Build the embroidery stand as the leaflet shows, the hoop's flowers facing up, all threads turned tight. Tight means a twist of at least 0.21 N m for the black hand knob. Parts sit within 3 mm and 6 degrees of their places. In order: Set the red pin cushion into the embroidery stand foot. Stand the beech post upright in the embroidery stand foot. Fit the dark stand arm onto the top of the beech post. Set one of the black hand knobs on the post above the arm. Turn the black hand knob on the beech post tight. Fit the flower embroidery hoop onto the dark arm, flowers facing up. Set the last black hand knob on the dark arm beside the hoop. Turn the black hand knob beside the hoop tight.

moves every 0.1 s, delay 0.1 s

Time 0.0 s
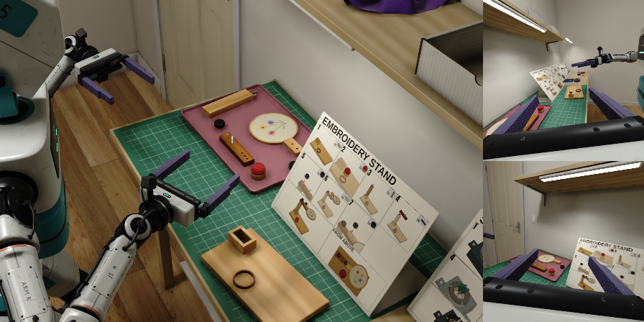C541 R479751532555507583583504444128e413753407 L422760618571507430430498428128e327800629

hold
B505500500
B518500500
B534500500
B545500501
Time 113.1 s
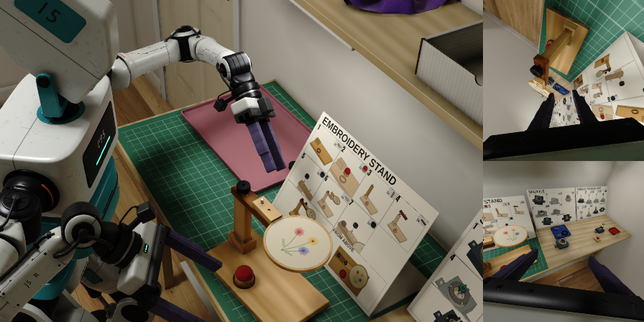C541 R485736428576564496495500400128e378733399 L517764545537560429536561571045e452744655

L497515535490483519500
L496515534491483519500
L497516533492482519500
L498517532492482519500
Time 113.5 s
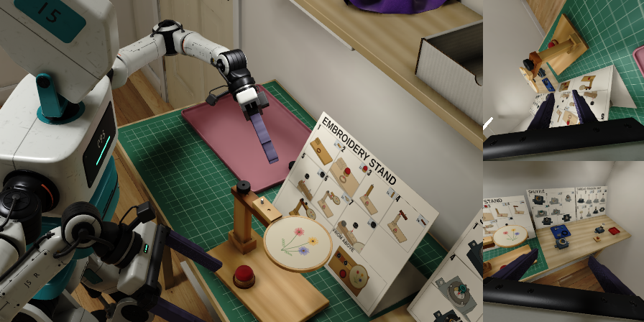C541 R485736428576564496495500400128e378733399 L515771560539561431497576565045e439744664

L499517531493482520500
L501517531493482520500
L502517530493481519500
L504517529492481519500
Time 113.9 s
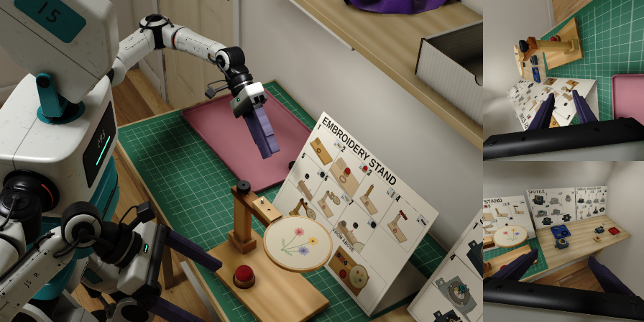C541 R485736428576564496495500400128e378733399 L515778574539565435457576549045e431742668

L506518527492481518500
L508518526492482518500
L509518525491482518500
L511518524490481518500
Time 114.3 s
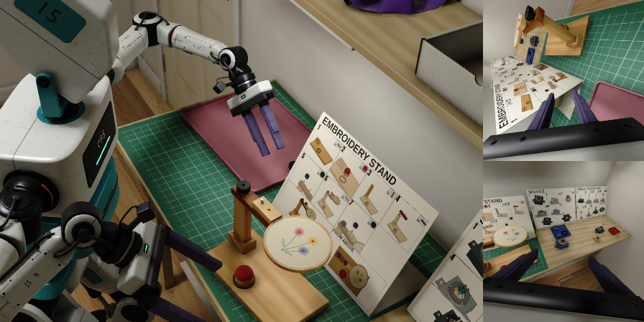C541 R485736428576564496495500400128e378733399 L518786586539567437427564523045e428742669

L514518522490481518500
L516519520490482518500
L517519518490482518500
L516519518490482518500e510502496
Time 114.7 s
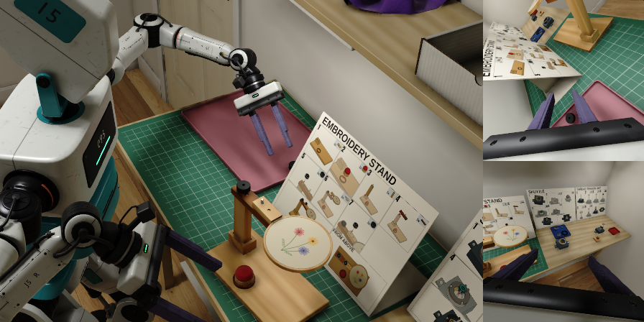C541 R485736428576564496495500400128e378733399 L524794596538568437410542490045e430744668

L516519518489482517500e509502496
L516518517489483516500e509507495
L512519514491486515500
L509516510493488512500
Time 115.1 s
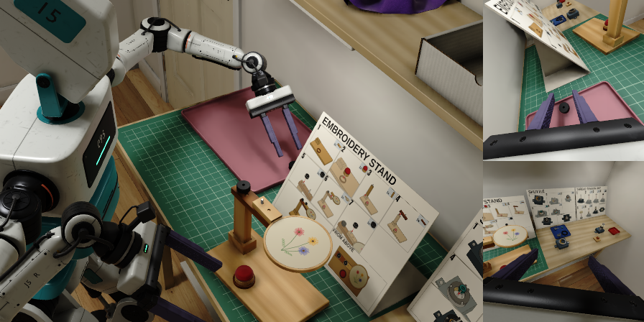C541 R485736428576564496495500400128e378733399 L531802603536567436409513462045e435746666

L505515505495492508500
L503512502497495504500
L501506501499498502500
hold
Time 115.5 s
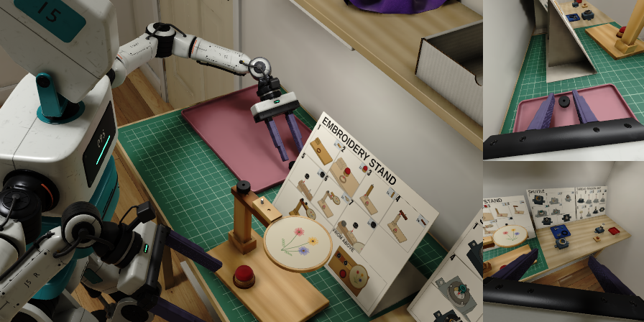C541 R485736428576564496495500400128e378733399 L533808605536567435413500452045e436748665

hold
L501507498
L503515497500500499500
L503516497
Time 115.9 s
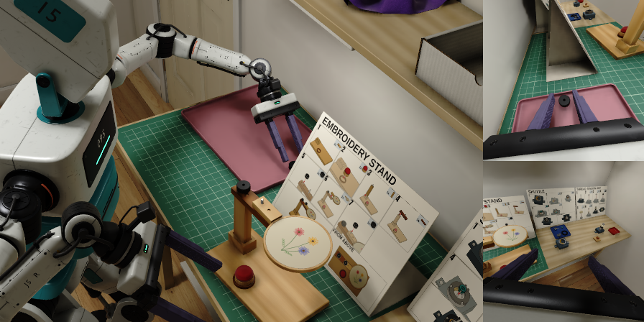C541 R485736428576564496495500400128e378733399 L533810605536567435412500452045e437750664

L502511498
L500508498
L500506498
hold
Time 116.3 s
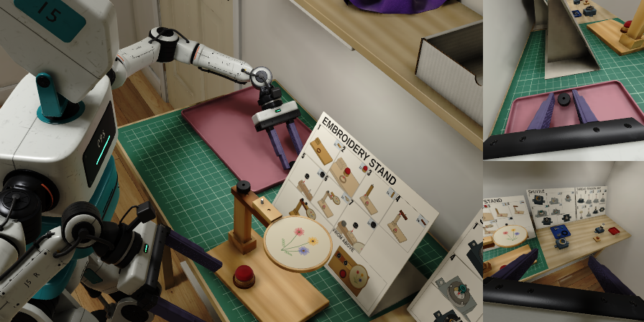C541 R485736428576564496495500400128e378733399 L533815604536567435412500452045e438751663

hold
hold
L500500500500500500460
L500500501500500500460
L500500500500500500460
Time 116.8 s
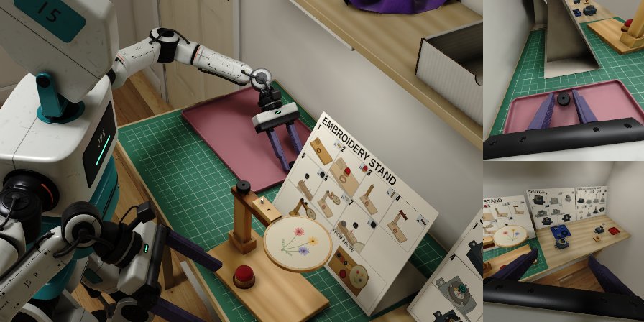C541 R485736428576564496495500400128e378733399 L534816604536567435412500452033e438751663

L500500500500500500467
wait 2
L500497500
L500492500
L501484500
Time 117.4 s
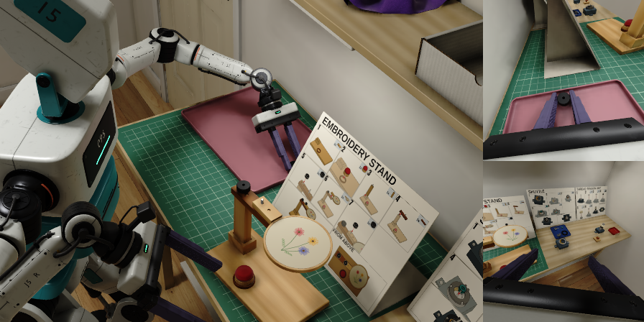C541 R485736428576564496495500400128e378733399 L534815604536567435412500452031e438751663

L500477500
L500476500
L500480500
L500487500
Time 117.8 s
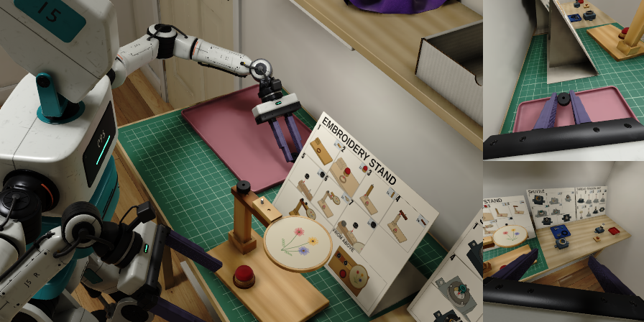C541 R485736428576564496495500400128e378733399 L534805604536567435413501452031e437748665

L500494500
hold
hold
L498490497502499498500
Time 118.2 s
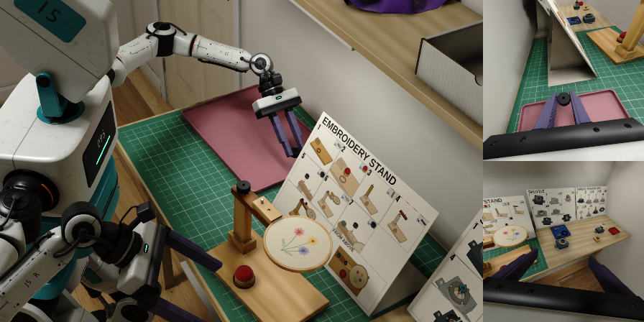C541 R485736428576564496495500400128e378733399 L534803604536567435412500452031e437747665

L494479492504497496500
L484473481506496494500
L475473470505496493500
L473472465504495494500
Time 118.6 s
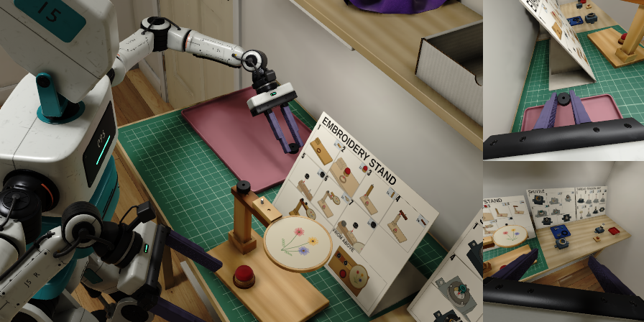C541 R485736428576564496495500400128e378733399 L529794598544568442415510448031e430742668

L474471463502495496500
L477470461500496498500
L480469460499496499500
L483467460498495499500
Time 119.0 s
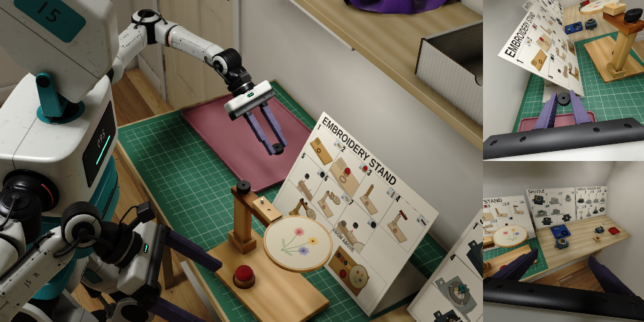C541 R485736428576564496495500400128e378733399 L518781581552567447420517442031e430740669

L484466460497494500500e525497489
L485466459496494502500e531495486
L487467459495494503500
L489469457495494503500
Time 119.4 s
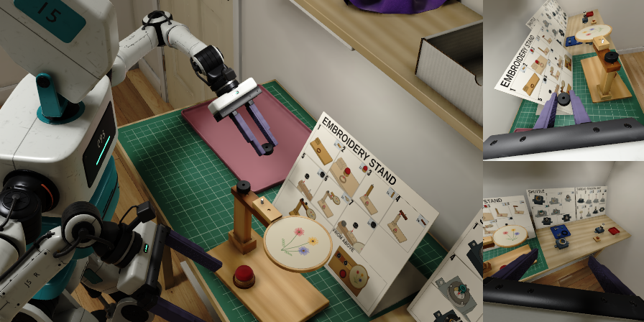C541 R485736428576564496495500400128e379733399 L511766563556565449426513435031e443738662

L491472455495493503500
L494477452496491504500
L498484449496489505500
L503494448497488504500e543485438
